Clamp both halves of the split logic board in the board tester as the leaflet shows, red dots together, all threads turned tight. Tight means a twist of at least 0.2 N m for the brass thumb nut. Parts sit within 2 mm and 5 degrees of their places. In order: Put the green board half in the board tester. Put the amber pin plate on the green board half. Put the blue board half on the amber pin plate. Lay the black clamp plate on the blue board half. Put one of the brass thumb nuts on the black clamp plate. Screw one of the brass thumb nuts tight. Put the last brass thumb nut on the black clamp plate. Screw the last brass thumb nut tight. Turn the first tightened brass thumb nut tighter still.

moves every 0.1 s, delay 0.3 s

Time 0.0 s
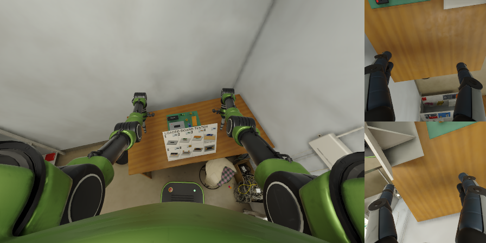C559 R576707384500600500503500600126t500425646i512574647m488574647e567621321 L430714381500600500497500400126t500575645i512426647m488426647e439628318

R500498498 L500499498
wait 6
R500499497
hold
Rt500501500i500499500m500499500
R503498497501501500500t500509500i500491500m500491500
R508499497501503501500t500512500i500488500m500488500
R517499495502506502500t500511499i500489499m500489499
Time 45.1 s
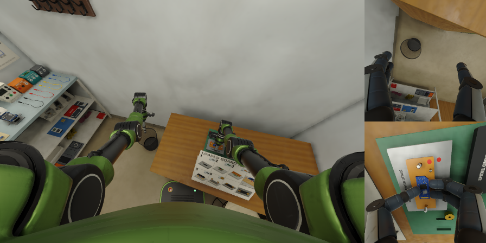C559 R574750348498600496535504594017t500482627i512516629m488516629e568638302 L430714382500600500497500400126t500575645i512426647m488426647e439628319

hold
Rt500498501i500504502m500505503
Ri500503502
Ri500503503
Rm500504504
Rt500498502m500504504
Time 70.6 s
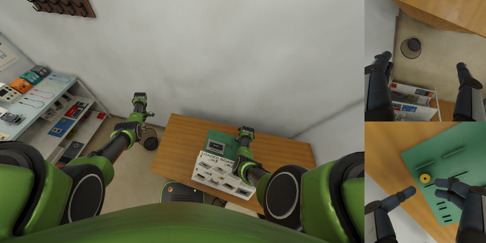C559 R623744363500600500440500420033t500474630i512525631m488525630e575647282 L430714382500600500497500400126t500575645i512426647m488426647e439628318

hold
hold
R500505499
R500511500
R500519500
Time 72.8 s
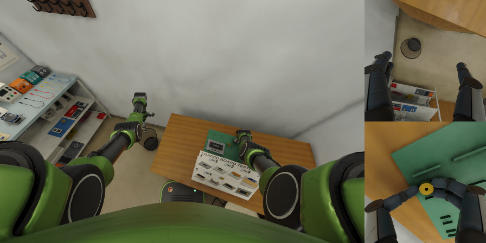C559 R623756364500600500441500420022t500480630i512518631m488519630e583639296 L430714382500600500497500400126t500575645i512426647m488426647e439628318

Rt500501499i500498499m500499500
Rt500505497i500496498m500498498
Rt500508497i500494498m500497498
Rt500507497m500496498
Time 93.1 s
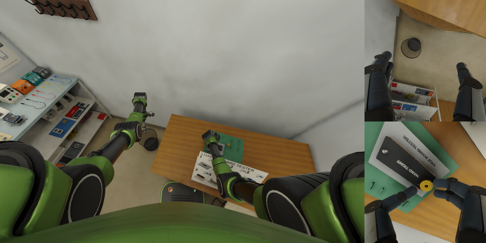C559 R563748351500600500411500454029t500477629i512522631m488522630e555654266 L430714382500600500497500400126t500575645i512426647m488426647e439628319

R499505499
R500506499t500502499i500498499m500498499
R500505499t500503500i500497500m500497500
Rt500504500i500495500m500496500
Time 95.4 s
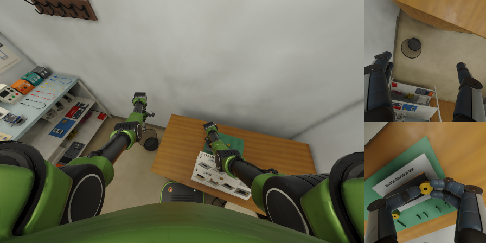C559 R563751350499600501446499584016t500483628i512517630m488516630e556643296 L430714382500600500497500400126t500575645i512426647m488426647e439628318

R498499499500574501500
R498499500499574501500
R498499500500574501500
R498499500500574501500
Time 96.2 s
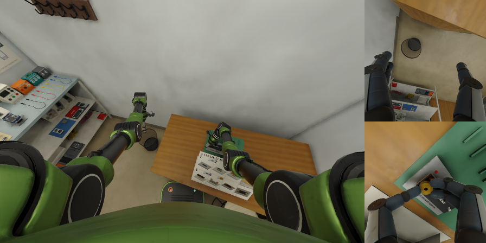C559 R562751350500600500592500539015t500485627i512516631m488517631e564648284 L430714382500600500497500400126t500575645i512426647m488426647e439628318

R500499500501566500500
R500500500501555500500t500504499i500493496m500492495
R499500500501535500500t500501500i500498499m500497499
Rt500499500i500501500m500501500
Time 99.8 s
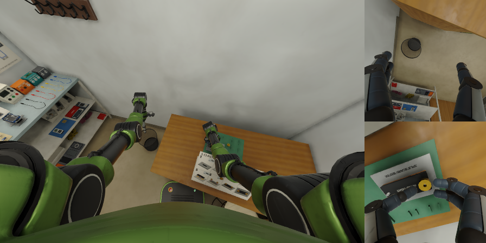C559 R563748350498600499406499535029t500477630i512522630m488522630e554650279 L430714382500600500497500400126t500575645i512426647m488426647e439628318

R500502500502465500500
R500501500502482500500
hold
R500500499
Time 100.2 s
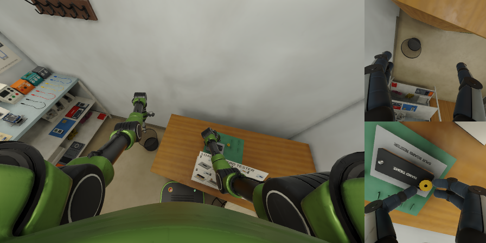C559 R563748351500600499407499463029t500477630i512522630m488522630e555654267 L430714382500600500497500400126t500575645i512426647m488426647e439628319

hold
hold
R500502499
R500504499500501500500
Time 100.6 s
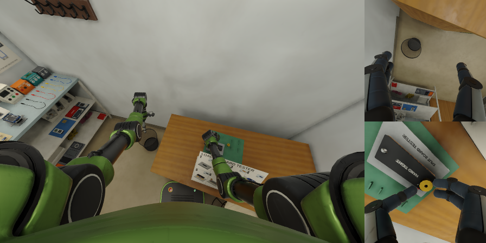C559 R563749351500600500411500454029t500477630i512522630m488522630e555654265 L430714382500600500497500400126t500575645i512426647m488426647e439628318

R500505499t500503499i500498500m500498500
R500504499t500503500i500497500m500497500
Rt500505500i500495500m500495500
Rt500505500i500495500m500495500
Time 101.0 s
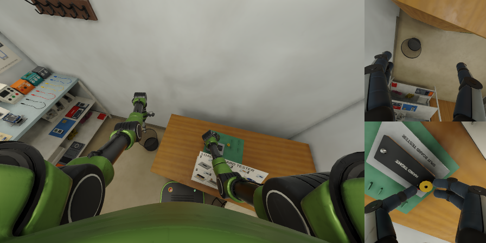C559 R563750351500600500411500455029t500477630i512522630m488522630e555654266 L430714382500600500497500400126t500575645i512426647m488426647e439628318

Rt500505500i500495500m500495500
Rt500499500i500501500m500495500
Rt500499500i500501500m500495500
Rt500503499i500498499m500499500
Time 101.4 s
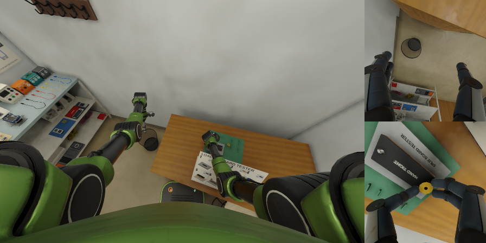C559 R563751351500600500411500455019t500482630i512518631m488517630e555654267 L430714382500600500497500400126t500575645i512426647m488426647e439628318

Rt500508496i500494498m500497498
Rt500511495i500492497m500495497
R501500499t500508496i500494498m500495497
R501500499501503500500i500494497
R501500499500516500500
R501500499500532500500t500508496i500492497m500493496
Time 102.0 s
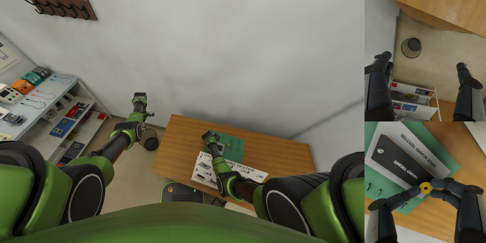C559 R563750351500600500411500455016t500484629i512518631m488516631e555654267 L430714382500600500497500400126t500575645i512426647m488426647e439628318

R501500499500551500500t500507496i500493497m500494496
R500500498500563500500t500507497m500494497
R500500498500570500500t500508496m500493496
R500500498499573500500t500509495i500492497
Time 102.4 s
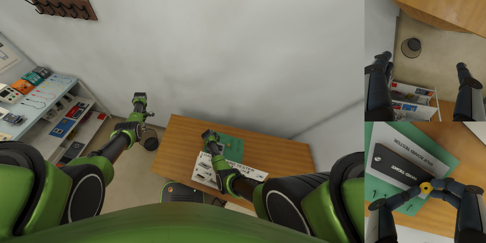C559 R563751351499600501401499484016t500484629i512518630m488515631e555652273 L430714382500600500497500400126t500575645i512426647m488426647e439628319

R500500498499573501500t500510494i500491496m500492495
R499500498499574501500t500510495m500492496
R499499498499574501500
R499499498499574501500
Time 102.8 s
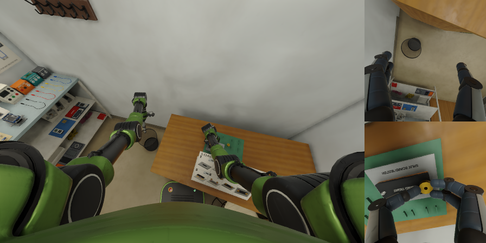C559 R563751351500600501422499563016t500484628i512517630m488515630e554646289 L430714382500600500497500400126t500575645i512426647m488426647e439628318

R498499499499573501500
R498499499499573501500
R498499500499574501500
R498499500500574501500
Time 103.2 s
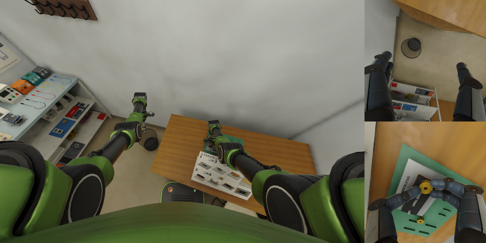C559 R563751350500600501498499600016t500484628i512517630m488515630e559641299 L430714382500600500497500400126t500575645i512426647m488426647e439628318

R498499501500574501500
R498499501501574501500
R498499502501574501500
R499500502501574501500
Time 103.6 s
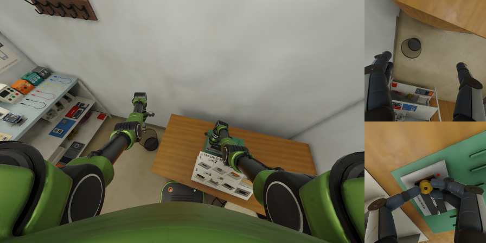C559 R563751350501600500575500566016t500484628i512517630m488515630e564645292 L430714382500600500497500400126t500575645i512426647m488426647e439628318

R499500502501574501500t500508497m500491495
R500500502501573500500
R500500502501566500500t500504500
R500500502501555500500t500502500i500494497m500494496
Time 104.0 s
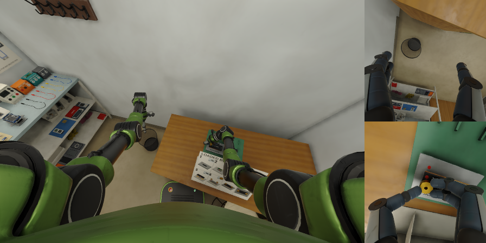C559 R562751350500600499599500486014t500486627i512518631m488516631e563651275 L430713382500600500497500400126t500575645i512426647m488426647e439628319

R500500501502535500500t500501500i500498499m500498499
R500500501502518500500t500499500i500501500m500501500
Rt500498500i500502500m500502500
Rt500497500i500503500m500504500
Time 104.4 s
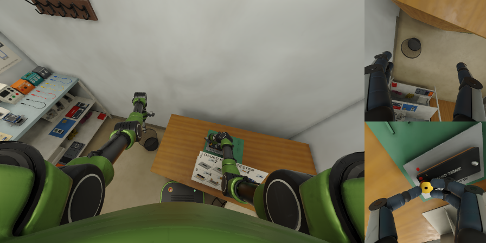C559 R562750351499600499568500427015t500486627i512518631m488516631e560654263 L430714382500600500497500400126t500575645i512426647m488426647e439628319

R501500500t500495500i500504500m500505500
Rt500493501i500504500m500505500
Rt500494502i500502500
hold
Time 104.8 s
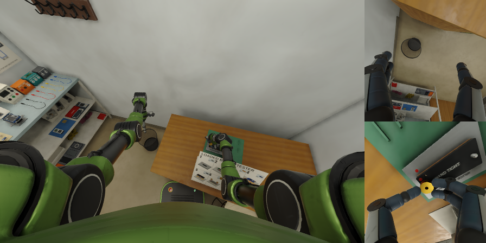C559 R562751351499600500564501423021t500482627i512521631m488520631e560654262 L430714382500600500497500400126t500575645i512426647m488426647e439628319

R500497499500499499500
R500495499500495499500
R500494499500482500500
R500493499500467500500
R500494499500449500500
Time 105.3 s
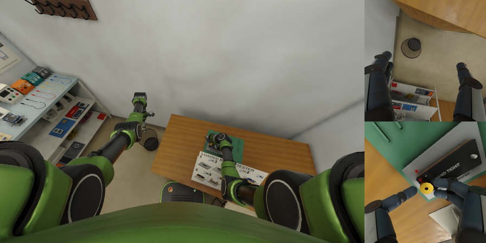C559 R562750351500600500565501424030t500477629i512523631m488523631e559654261 L430714382500600500497500400126t500575645i512426647m488426647e439628318

R500495499500437500500
R500497499500430500500
R500498499500428500500i500499499
R500498499499427500500
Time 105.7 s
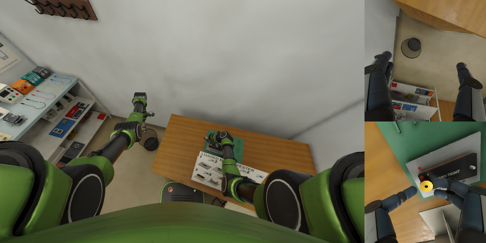C559 R562749351501600501590500456030t500477629i512523631m488523631e562653269 L430714382500600500497500400126t500575645i512426647m488426647e439628319

R500498498499427500500
R501498498499427500500
R501499498499427500500
R501499498499427499500
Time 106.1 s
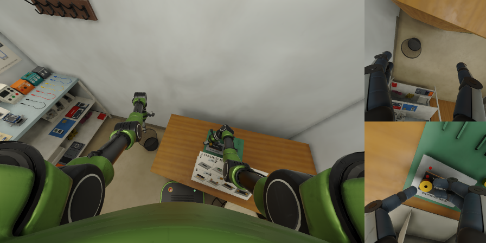C559 R562748350500600502592499539029t500477629i512522630m488523631e564648284 L430714382500600500497500400126t500575645i512426647m488426647e439628318

R500498498499427499500
R500498498499426499500
R501498499500426499500
R501499499500427498500
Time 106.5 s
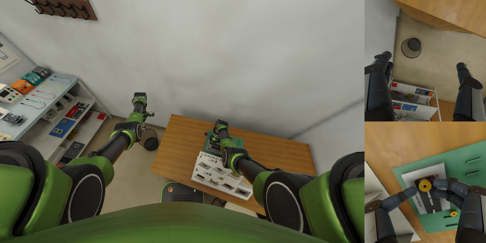C559 R563748350499600502530499595029t500477629i512522630m488523631e561643295 L430714382500600500497500400126t500575645i512426647m488426647e439628318

R501499499501427498500
R500499499501427498500
R501499500501427499500
R500499500501427499500
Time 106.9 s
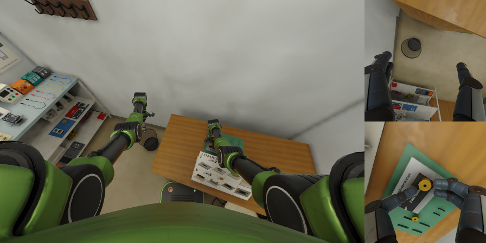C559 R563748350499600500447499585029t500477629i512522630m488523631e556646290 L430714381500600500497500400126t500575645i512426647m488426647e439628318

R501500500501428499500
R500501500501435499500
R500502500502445499500
R500502500502465500500
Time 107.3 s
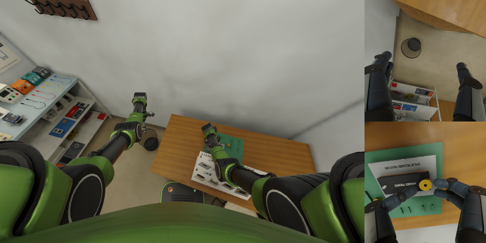C559 R563748351499600500401499515029t500477629i512522630m488523631e554652275 L430714382500600500497500400126t500575645i512426647m488426647e439628318

R500501499502482500500
hold
hold
hold
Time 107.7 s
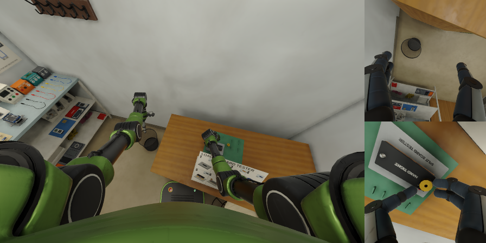C559 R563749351500600499410500457029t500477629i512522630m488523631e555654266 L430714382500600500497500400126t500575645i512426647m488426647e439628319

R500503500
R500505500t500502500i500498500m500497499
R500506500t500502499i500499500m500498499
R500505500t500503500i500497500m500496499
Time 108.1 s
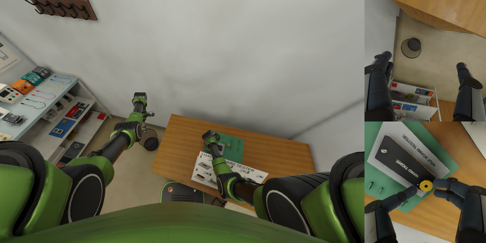C559 R563749351500600500411500455029t500477629i512522630m488523631e555654265 L430714382500600500497500400126t500575645i512426647m488426647e439628318

Rt500504500i500495500m500495500
hold
Rt500504500i500498500m500496500
Rt500500501i500501500m500495500
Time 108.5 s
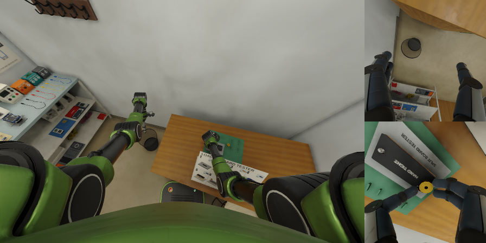C559 R563751351500600500411500455024t500479629i512520630m488520630e555654267 L430714382500600500497500400126t500575645i512426647m488426647e439628318

Rt500499500m500495500
Rt500501500i500499500m500501500
Rt500505497i500496498m500498498
Rt500509495i500493497m500496497
Rt500508496
R501499498500503500500m500495498
R501499498500516500500
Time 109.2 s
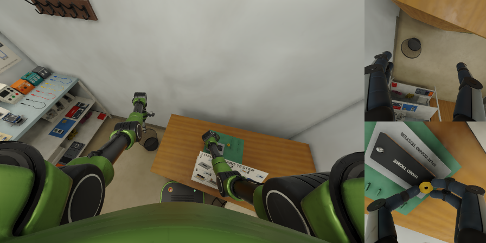C559 R563751351500600500411500455017t500483628i512519630m488514630e555654267 L430714382500600500497500400126t500575645i512426647m488426647e439628318

R501499498500532500500t500506497
R500499498500551500500t500507497i500492497
R500499498500563500500t500508496m500494497
R500499498499570500500
R500499497499573500500t500509495i500492496m500494497
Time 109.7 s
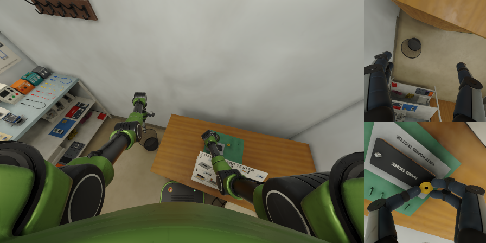C559 R563751351499600501403500476016t500483628i512519630m488514630e554652273 L430714382500600500497500400126t500575645i512426647m488426647e439628318

R499499497499573501500i500491496
R498499498499573501500m500494497
R498499498499573501500
R497499498499574501500
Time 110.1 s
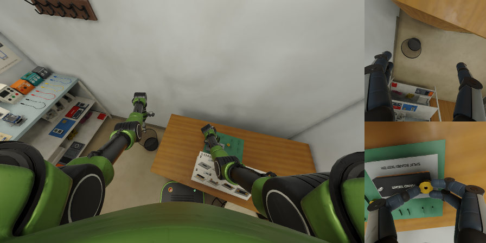C559 R563751351500600501416499554016t500483628i512518630m488514630e554646289 L430714382500600500497500400126t500575645i512426647m488426647e439628318

R497499499499574501500
R497499499500574501500
R497499500500574501500
R496499501500574501500
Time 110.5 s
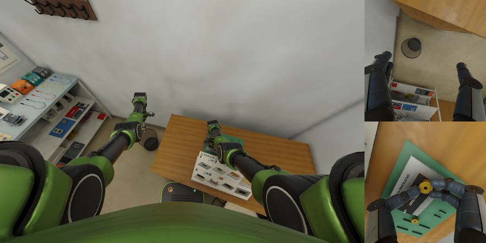C559 R563751350500600501487499599016t500483628i512518630m488513630e559640301 L430714382500600500497500400126t500575645i512426647m488426647e439628318

R497499502500574501500
R497499503501574501500
R497499503501574501500
R498499504501574501500
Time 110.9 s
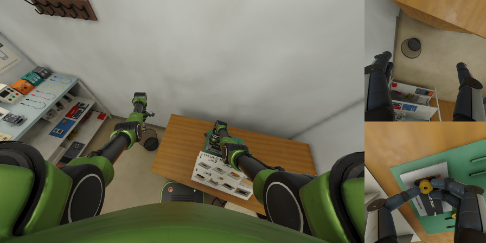C559 R563751350501600500567500574016t500483628i512518630m488514630e564645292 L430713382500600500497500400126t500575645i512426647m488426647e439628319

R499499504501574501500
R499499504502572500500
R500499504502565500500
R500498504502555500500
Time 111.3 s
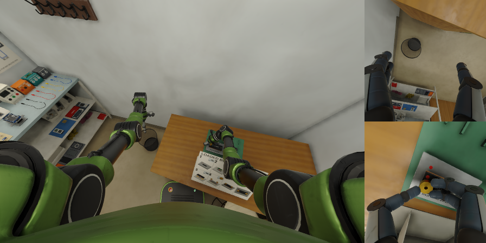C559 R562751350500600499600500496016t500483628i512518630m488514630e563651276 L430713382500600500497500400126t500575645i512426647m488426647e439628319

R501498503502536500500
R501498503502518500500t500507497i500492496m500495497
Rt500502499i500497499m500498499
Rt500499500i500501500m500501500
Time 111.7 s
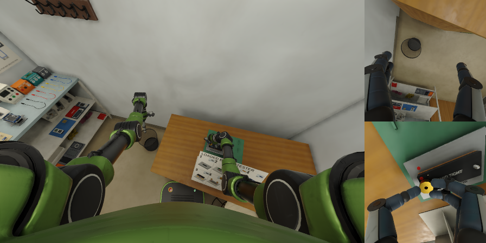C559 R562751351500600499571499430016t500484628i512518631m488514630e560654263 L430714382500600500497500400126t500575645i512426647m488426647e439628319

Rt500498500i500502500m500502500
Rt500496500i500503500m500503500
Rt500496500i500504500m500504500
hold
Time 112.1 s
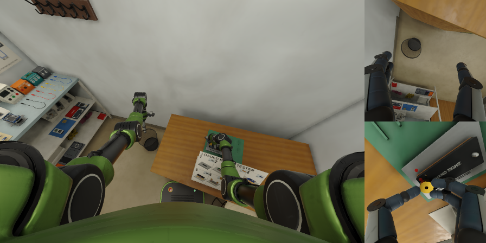C559 R562751351499600500564500423019t500482628i512520631m488516631e560654262 L430714382500600500497500400126t500575645i512426647m488426647e439628319

Ri500501500m500503500
hold
Rm500501499
hold
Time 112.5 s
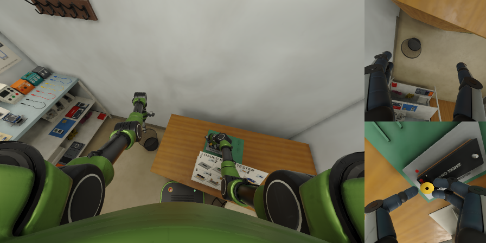C559 R562751351500600500565500424026t500478628i512523631m488520631e560654262 L430714382500600500497500400126t500575645i512426647m488426647e439628319

Rm500499500
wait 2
R500498499 L500497498
R500494499e500493503 L500493498e500491503
R500490499e501489503 L500489498e500486503
R500489499e501487503 L500488499e500484504
Rt500499501m500502500
hold
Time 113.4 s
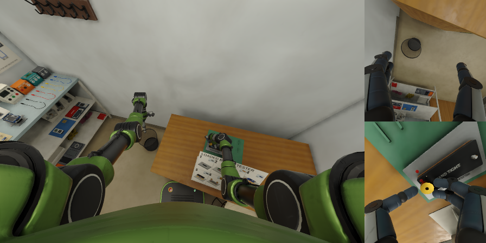C559 R562751351500600500565500424026t500478628i512523631m488520630e560654262 L430713382500600500497500400126t500575645i512426647m488426647e439627318

Rm500502500
Rt500499500
Rt500499500m500501500
hold
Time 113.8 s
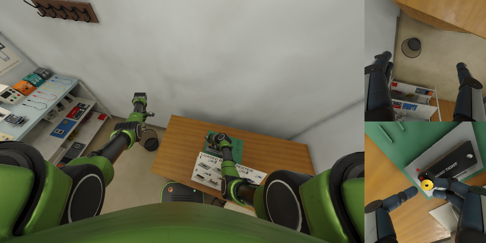C559 R562751351500600500565501424028t500477629i512523631m488522631e560654262 L430714382500600500497500400126t500575645i512426647m488426647e439628318

R501496499
R501488499500498500500
R504483499500490500500t500498501i500501500m500502500
R508485499500475500500
R512490499500459500500t500498500
R515495500500447500500
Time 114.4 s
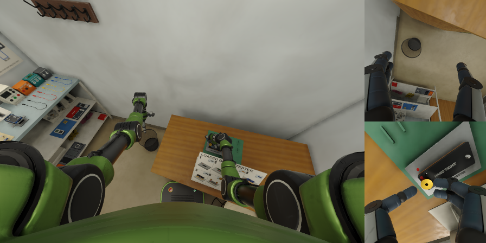C559 R563748351500600501567500426030t500476629i512523631m488523631e559655261 L430714382500600500497500400126t500575645i512426647m488426647e439628318

R517497500500441500500
R518499500500439500500
R518499500499439500500
R517499500499439500500
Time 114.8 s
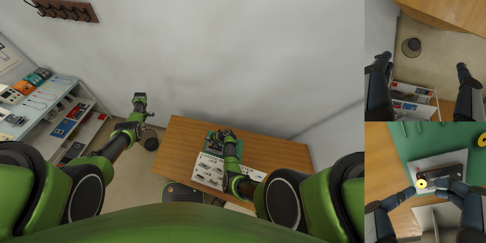C559 R567746351500600501596500472033t500474629i512524631m488524631e563653270 L430714382500600500497500400126t500575645i512426647m488426647e439628319

R517498499499438500500
R517499499499438500500 L500499498
R517499499499438500500
R516499499499438499500
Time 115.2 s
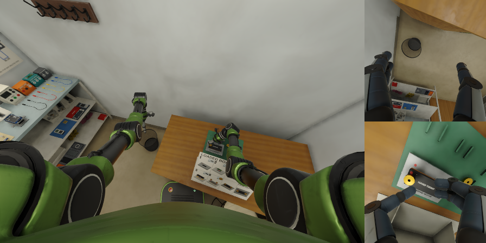C559 R573746351500600501591500542033t500474629i512524631m488524631e568647285 L430714382500600500497500400126t500575645i512426647m488426647e439628318

R516498499499438499500
R517498499499438499500
R517498499499438499500
R517498499500438499500
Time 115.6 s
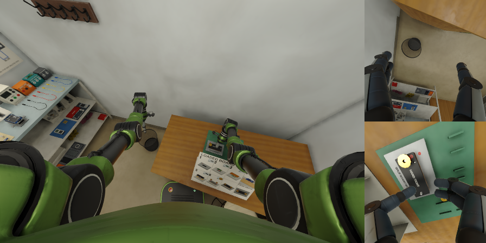C559 R579746351499600501539499592033t500474629i512524631m488524631e569641297 L430714381500600500497500400126t500575645i512426647m488426647e439628318

R517498499500438499500
R517499499501438499500
R517499499501438498500
R517500499501438498500
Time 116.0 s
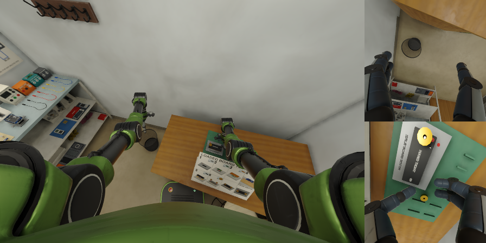C559 R585746351498600500468499595033t500474629i512524631m488524631e567641297 L430714381500600500497500400126t500575645i512426647m488426647e439628318

R518499499501438498500
R518499499501438499500
R518499499501438499500
R517499499501438499500
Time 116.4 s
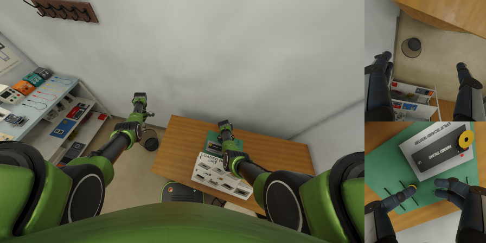C559 R591746352499600499413499549033t500474629i512524631m488524631e563648286 L430714382500600500497500400126t500575645i512426647m488426647e439628318

R517500500502438499500
R517499500502439500500
R516500500502442500500
R515502500502448500500
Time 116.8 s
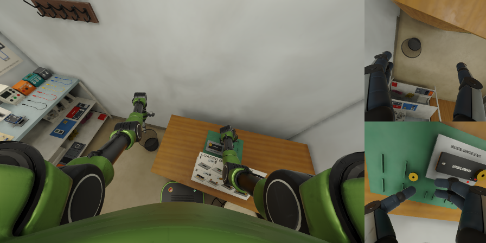C559 R597746351499600498402499479033t500474629i512524631m488524631e562652272 L430714382500600500497500400126t500575645i512426647m488426647e439628318

R513505500502455499500
R511511500502467499500
R507516500502479499500
R504514500
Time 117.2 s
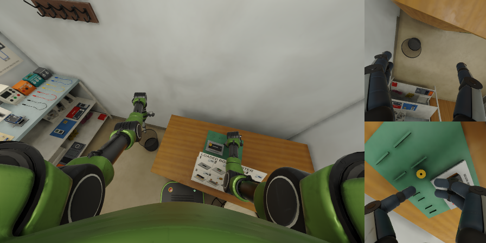C559 R602747352499600498434498425033t500474629i512524631m488524631e563654266 L430714382500600500497500400126t500575645i512426647m488426647e439628319

R502508499501496500500
hold
hold
R499499499
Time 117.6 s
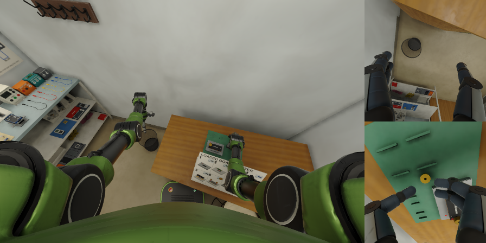C559 R604752352500600500449500414033t500474629i512524631m488524631e565653267 L430714382500600500497500400126t500575645i512426647m488426647e439628318

hold
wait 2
R500505500
R500511500
R499518500500499500500
